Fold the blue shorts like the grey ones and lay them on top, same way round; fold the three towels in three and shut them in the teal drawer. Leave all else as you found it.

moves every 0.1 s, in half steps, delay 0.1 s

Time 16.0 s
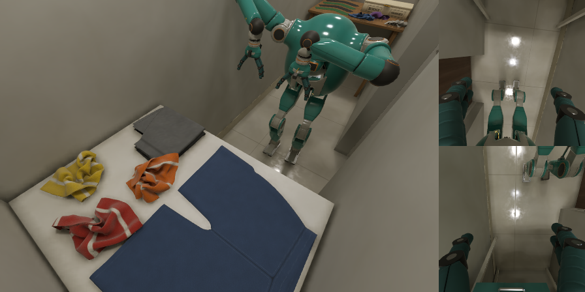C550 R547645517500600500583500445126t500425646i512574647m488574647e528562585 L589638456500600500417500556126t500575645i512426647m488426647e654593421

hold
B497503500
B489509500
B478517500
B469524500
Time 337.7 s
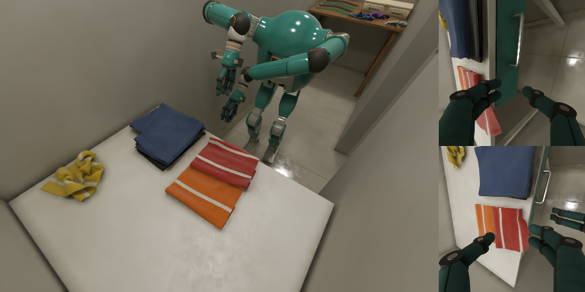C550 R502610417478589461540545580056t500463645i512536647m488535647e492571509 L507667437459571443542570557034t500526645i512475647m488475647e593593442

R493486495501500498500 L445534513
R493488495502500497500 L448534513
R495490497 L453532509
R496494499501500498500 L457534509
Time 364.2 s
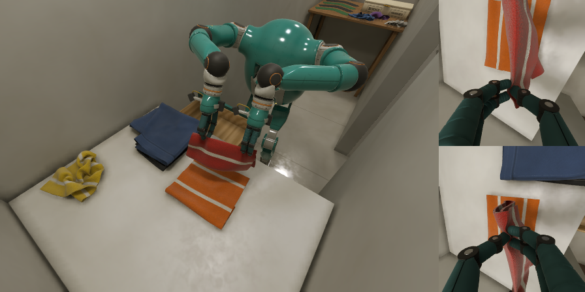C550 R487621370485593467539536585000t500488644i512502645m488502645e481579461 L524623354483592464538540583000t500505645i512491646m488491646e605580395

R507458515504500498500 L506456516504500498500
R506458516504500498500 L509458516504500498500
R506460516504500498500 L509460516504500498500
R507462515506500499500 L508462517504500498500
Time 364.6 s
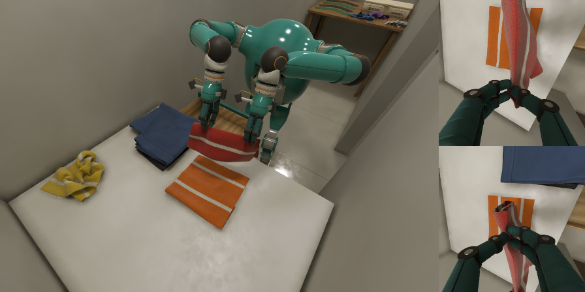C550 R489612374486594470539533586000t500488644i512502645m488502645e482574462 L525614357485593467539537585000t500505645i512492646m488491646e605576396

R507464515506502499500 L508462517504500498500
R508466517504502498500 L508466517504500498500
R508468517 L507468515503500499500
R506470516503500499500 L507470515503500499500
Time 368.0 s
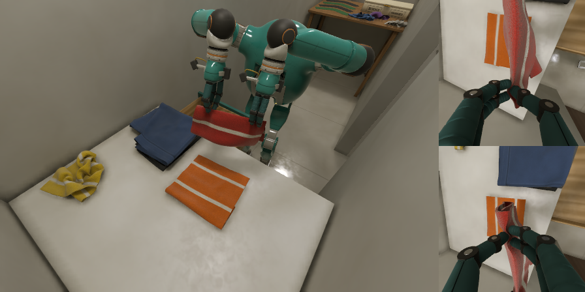C550 R491601380488596474540529587000t500486645i512503646m488504647e484568463 L528603363486595471540532586000t500505645i512492646m488491646e605570398

hold
hold
hold
hold
hold
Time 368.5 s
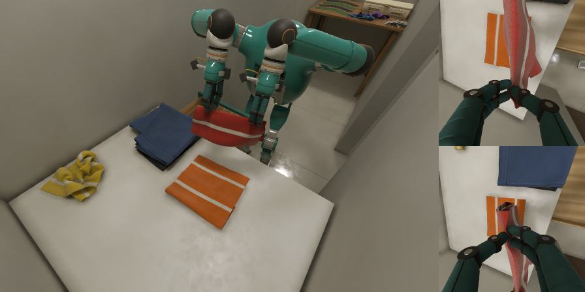C550 R491601380488596474540528587000t500486645i512503646m488504647e484568463 L528603363486595471540532586000t500505645i512492646m488491646e605570398

hold
hold
Rm500501500
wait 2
Rm500501500
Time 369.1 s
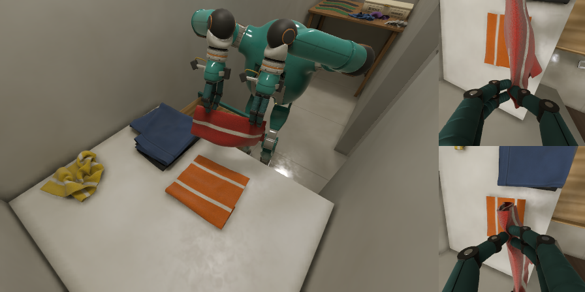C550 R491601380488596474540529587001t500486645i512503646m488505647e484568463 L528603363486595471540532586000t500505645i512492646m488491646e605570398

hold
Rm500501500
hold
Rm500501500
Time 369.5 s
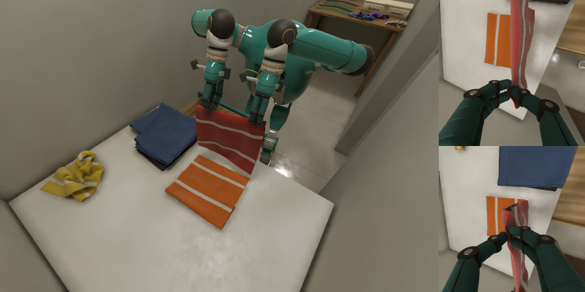C550 R491601380488596474540528587002t500486645i512503646m488506647e484568463 L528603363486595471540532586000t500505645i512492646m488491646e605570398

hold
Rm500501500
hold
Rm500501500
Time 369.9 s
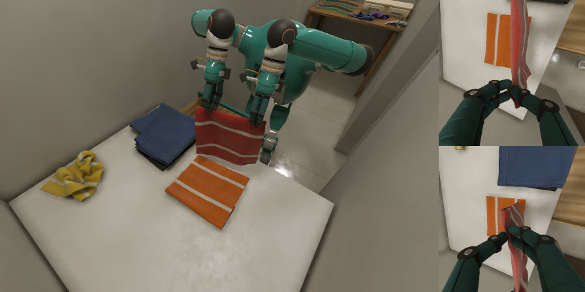C550 R491601380488596474540529587002t500486645i512503646m488507647e484568463 L528603363486595471540532586000t500505645i512492646m488491646e605570398

hold
Rm500501500
hold
Rm500501500
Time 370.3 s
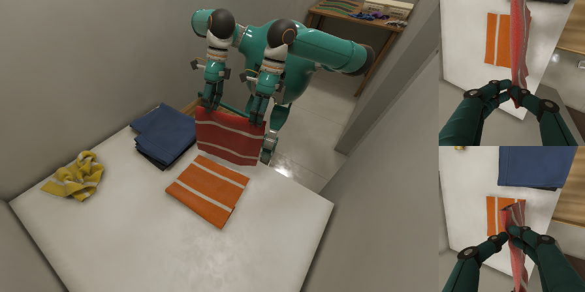C550 R491601380488596474540528587003t500486645i512503646m488508647e484568463 L528603363486595471540532586000t500505645i512492646m488491646e605570398

hold
Rm500501500
hold
Rm500501500
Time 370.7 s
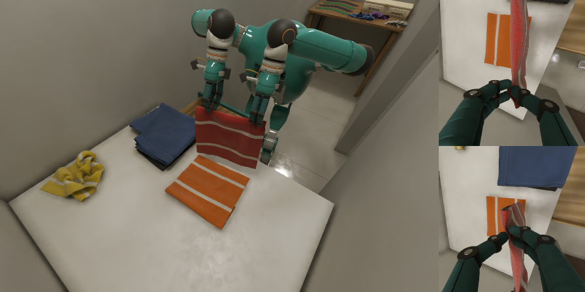C550 R491601380488596474540528587003t500486645i512503646m488509647e484568463 L528603363486595471540532586000t500505645i512492646m488491646e605570398

hold
Rm500501500
hold
Rm500501500
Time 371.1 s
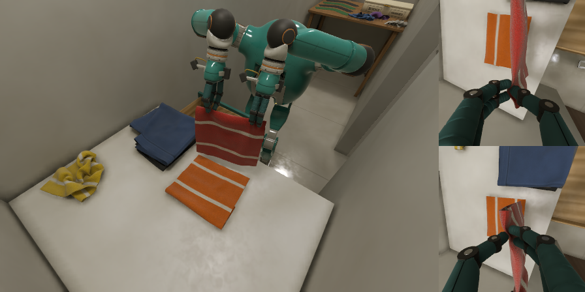C550 R491601380488596474540528587003t500486645i512503646m488510647e484568463 L528603363486595471540532586000t500505645i512492646m488491646e605570398

hold
Rm500501500
hold
Rm500501500
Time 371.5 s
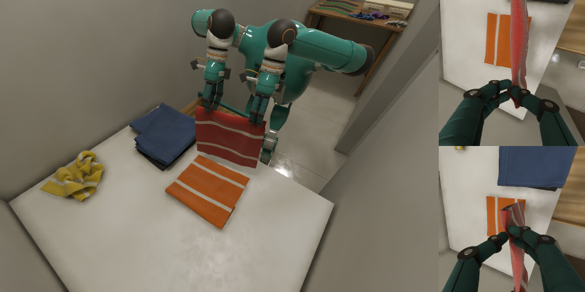C550 R491601380488596474540528587004t500486645i512503646m488511647e484568463 L528603363486595471540532586000t500505645i512492646m488491646e605570398

hold
Rm500501500
hold
Rm500501500
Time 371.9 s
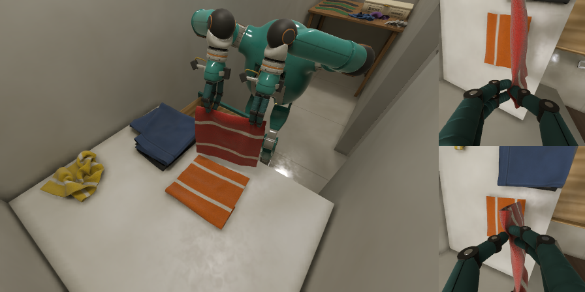C550 R491601380488596474540528587004t500486645i512503646m488511647e484568463 L528603363486595471540532586000t500505645i512492646m488491646e605570398

hold
Rm500501500
hold
Rm500501500
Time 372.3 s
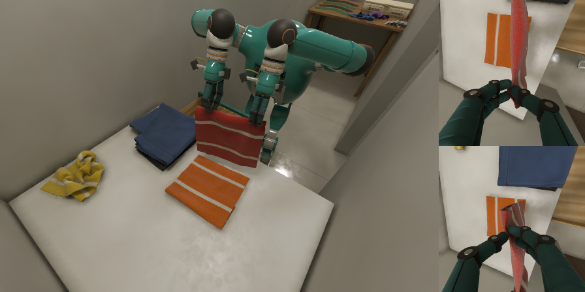C550 R491601380488596474540528587005t500486645i512503646m488512647e484568463 L528603363486595471540532586000t500505645i512492646m488491646e605570398

hold
hold
Rm500501500
hold
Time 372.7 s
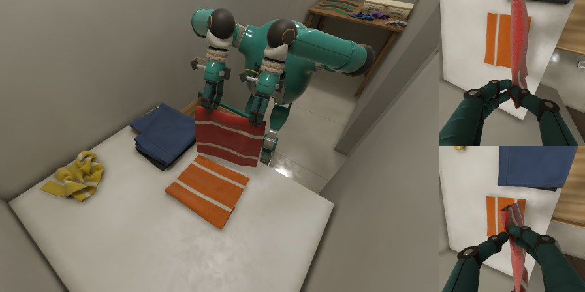C550 R491601380488596474540528587005t500486645i512503646m488513647e484568463 L528603363486595471540532586000t500505645i512492646m488491646e605570398

hold
Rm500501500
hold
hold
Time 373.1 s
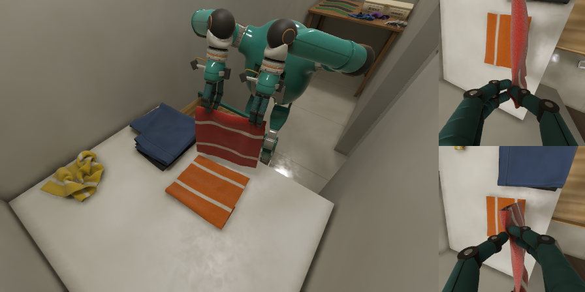C550 R491601380488596474540528587005t500486645i512503646m488514647e484568463 L528603363486595471540532586000t500505645i512492646m488491646e605570398

Rm500501500
hold
hold
Rm500501500
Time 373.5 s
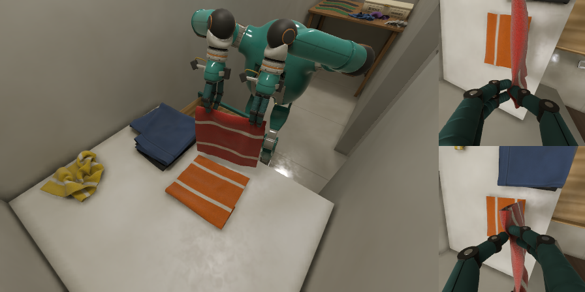C550 R491601380488596474540528587006t500486645i512503646m488515647e484568463 L528603363486595471540532586000t500505645i512492646m488491646e605570398

hold
hold
Rm500501500
hold
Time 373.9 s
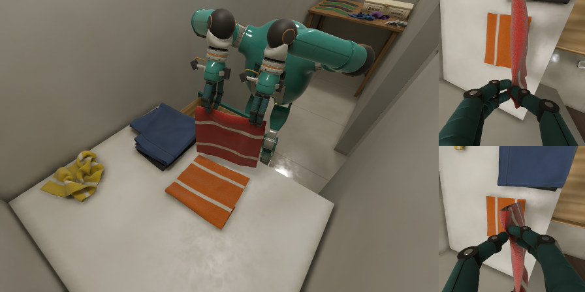C550 R491601380488596474540528587006t500486645i512503646m488515647e484568463 L528603363486595471540532586000t500505645i512492646m488491646e605570398

hold
Rm500501500
Rm500498500
hold
hold
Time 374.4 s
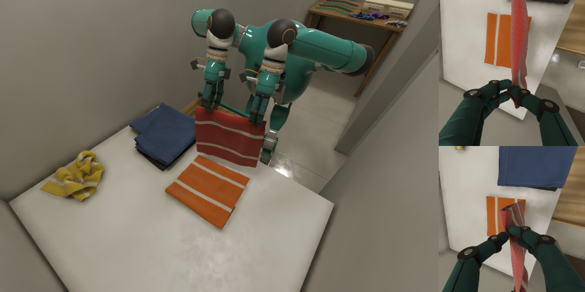C550 R491601380488596474540528587006t500486645i512503646m488515647e484568463 L528603363486595471540532586000t500505645i512492646m488491646e605570398

Rm500498500
Rm500498499
Rm500498499
Rm500498499
Rm500498499
Rm500498499
Rm500498499
Rm500498499
Rm500498499
Rm500498499
Rm500488494
Rm500488494
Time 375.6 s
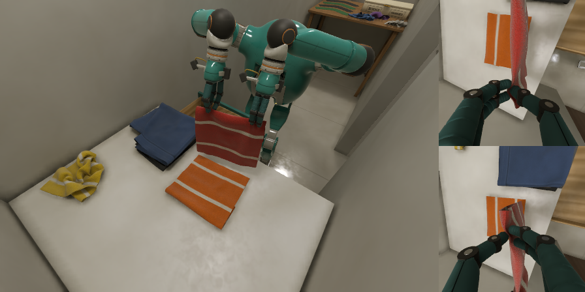C550 R491601380488596474540528587003t500486645i512503646m488509645e484568463 L528603363486595471540532586000t500505645i512492646m488491646e605570398

hold
hold
hold
hold
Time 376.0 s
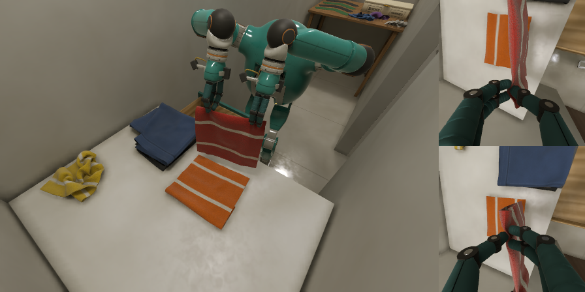C550 R491601380488596474540529587000t500486645i512503646m488501641e484568463 L528603363486595471540532586000t500505645i512492646m488491646e605570398

hold
hold
hold
hold
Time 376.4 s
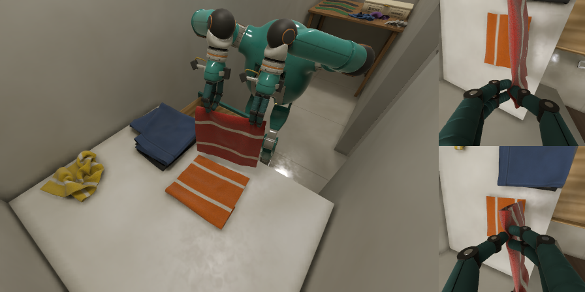C550 R491601380488596474540529587000t500486645i512503646m488501641e484568463 L528603363486595471540532586000t500505645i512492646m488491646e605570398

hold
hold
hold
hold
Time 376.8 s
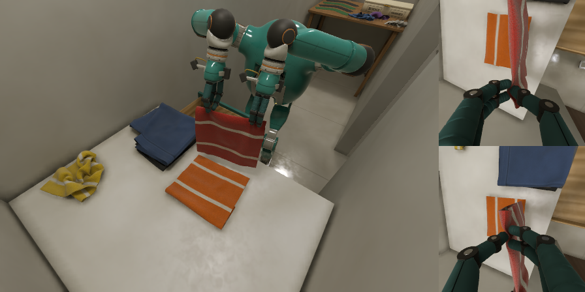C550 R491601380488596474540529587000t500486645i512503646m488501641e484568463 L528603363486595471540532586000t500505645i512492646m488491646e605570398

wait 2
B496501498
B486505492
B472511485
B460516478
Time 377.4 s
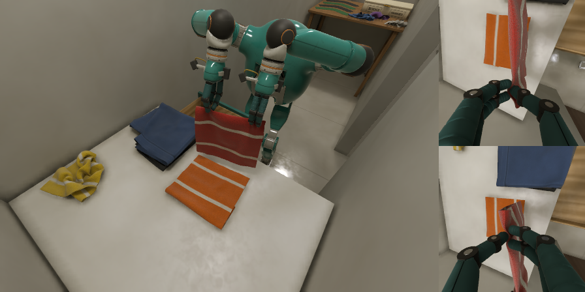C550 R491601383488596475541528587000t500486645i512503646m488501641e488568470 L528603366486595471541532585000t500505645i512492646m488491646e607570402

B454518475
B456518476
B466514482
B481508489
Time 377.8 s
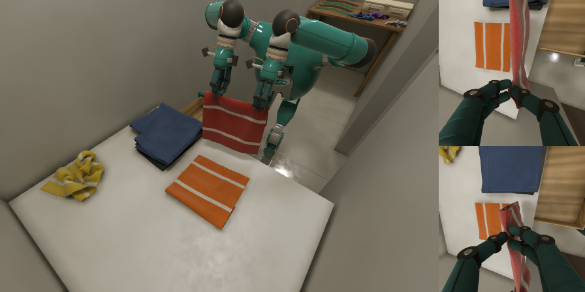C550 R500600404486596475547529583000t500486645i512503646m488501641e500568489 L535602384484595472547533582000t500505645i512492646m488491646e615570413

B492504493
B492507486
B482515470
B472523455
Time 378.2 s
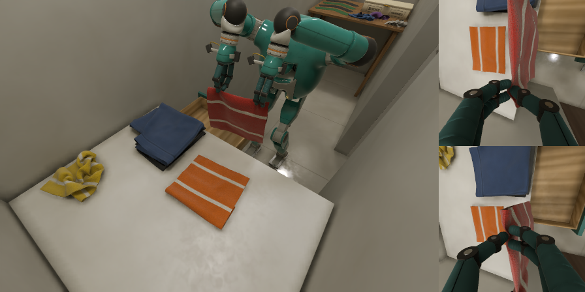C550 R498602410485596476551528581000t500486645i512503646m488501641e504568497 L533603389483595473550532580000t500505645i512492646m488491646e615570415

B465529446
B462531442
B464530445
Lm500520490 B470525454
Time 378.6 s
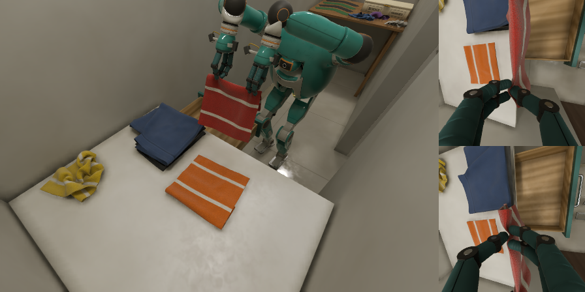C550 R500600435481596479564529572000t500486645i512503646m488501640e519568519 L530602408478595476563532571000t500505645i512491646m488491646e614570420

B479517467
B490508484
hold
hold
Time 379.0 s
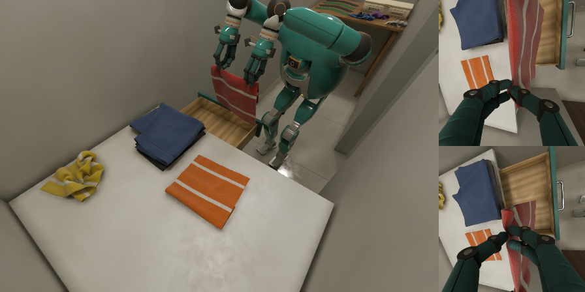C550 R502600447479596480569529566000t500486645i512503646m488500640e526568527 L530602417476595478569533565000t500505645i512491646m488491646e614570422

hold
L502498501
hold
hold
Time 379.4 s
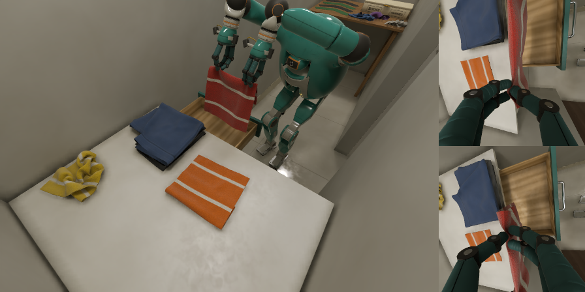C550 R501600446479596480569529566000t500486645i512503646m488500640e525568526 L529603417477595478568532565000t500505645i512491646m488491646e614570422

hold
hold
hold
hold
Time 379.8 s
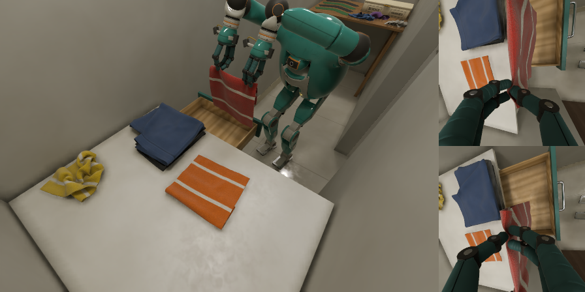C550 R501601446479596480569528566000t500486645i512503646m488500640e525568527 L529603417477595478568532565000t500505645i512491646m488491646e614570422

hold
hold
hold
hold
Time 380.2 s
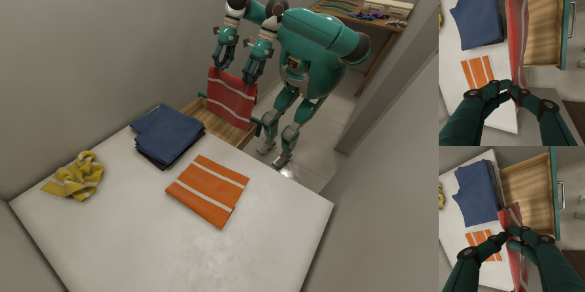C550 R501601446479596480569528566000t500486645i512503646m488500640e525568527 L529603417477595478568532565000t500505645i512491646m488491646e614570422

hold
hold
hold
hold
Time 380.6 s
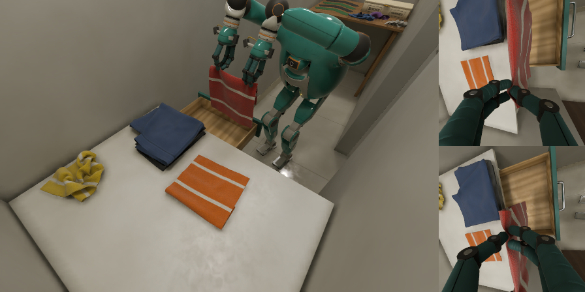C550 R501601446479596480569529566000t500486645i512503646m488500640e525568527 L529603417477595478568532565000t500505645i512491646m488491646e614570422

hold
hold
hold
hold
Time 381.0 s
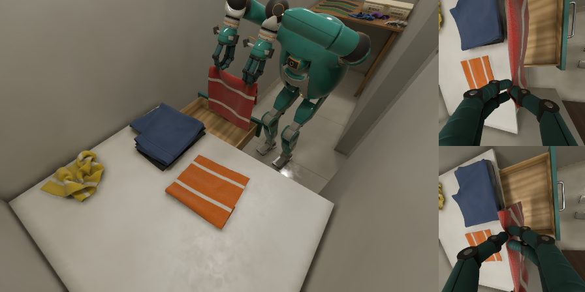C550 R501601446479596480569529566000t500486645i512503646m488500640e525568527 L529603417477595478568532565000t500505645i512491646m488491646e614570422

hold
hold
hold
hold
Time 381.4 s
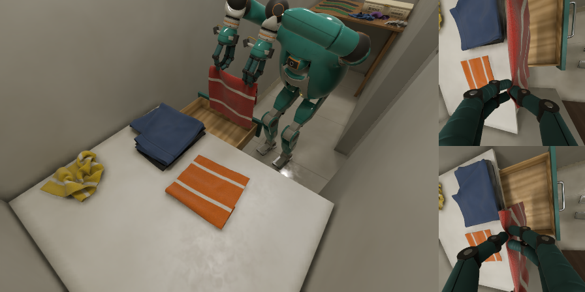C550 R501601446479596480569529566000t500486645i512503646m488500640e525568527 L529603417477595478568532565000t500505645i512491646m488491646e614570422

hold
hold
hold
hold
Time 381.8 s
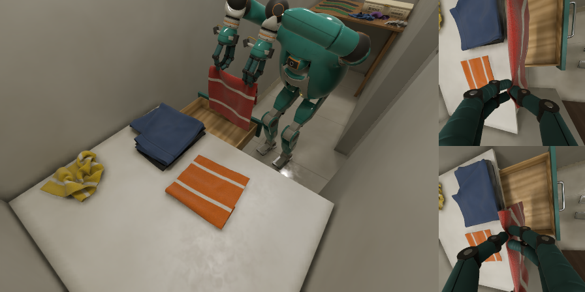C550 R501601446479596480569529566000t500486645i512503646m488500640e525568527 L529603417477595478568532565000t500505645i512491646m488491646e614570422

hold
hold
hold
hold
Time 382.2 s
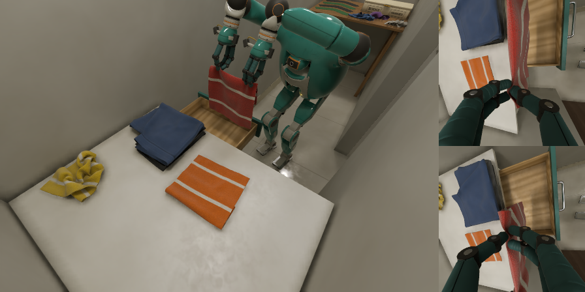C550 R501601446479596480569529566000t500486645i512503646m488500640e525568527 L529603417477595478568532565000t500505645i512491646m488491646e614570422

hold
hold
hold
hold
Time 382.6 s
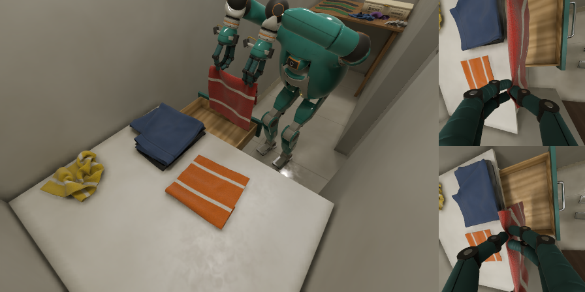C550 R501601446479596480569529566000t500486645i512503646m488500640e525568527 L529603417477595478568532565000t500505645i512491646m488491646e614570422

hold
hold
hold
hold
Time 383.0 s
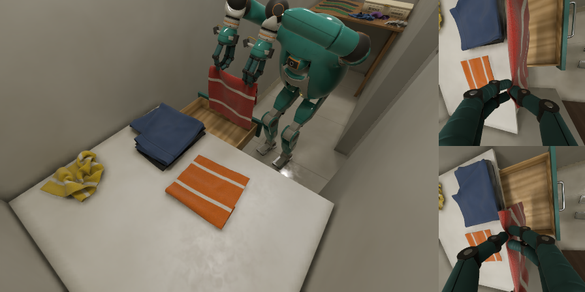C550 R501601446479596480569529566000t500486645i512503646m488500640e525568527 L529603417477595478568532565000t500505645i512491646m488491646e614570422

hold
hold
hold
hold
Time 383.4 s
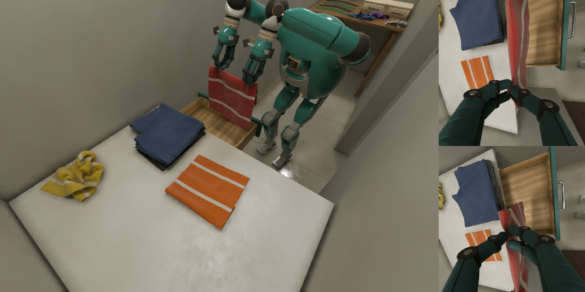C550 R501601446479596480569529566000t500486645i512503646m488500640e525568527 L529603417477595478568532565000t500505645i512491646m488491646e614570422

hold
hold
hold
hold
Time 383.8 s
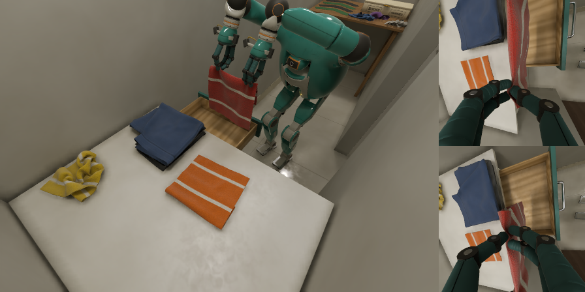C550 R501601446479596480569529566000t500486645i512503646m488500640e525568527 L529603417477595478568532565000t500505645i512491646m488491646e614570422

hold
R494504513500498500500 L496504517500498500500
R486510527500496500500 L492510533500496500500
R484514535501494498500 L489512544500496500500
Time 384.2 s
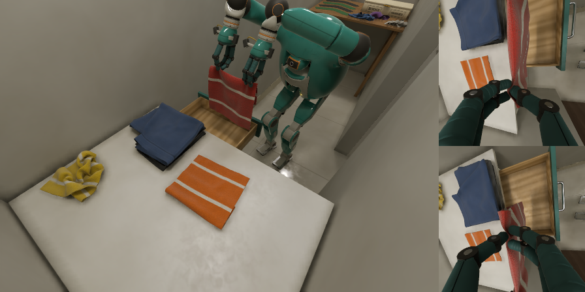C550 R500601448479596480568529567000t500486645i512503646m488500640e523569530 L529603419477595478568532566000t500505645i512491646m488491646e613570422

R484514535501494498500 L491514542500494500500
R485516533500494500500 L492516540501494498500
R485520533500494500500 L492520540501494498500
R485522533501494498500 L492522540500494500500
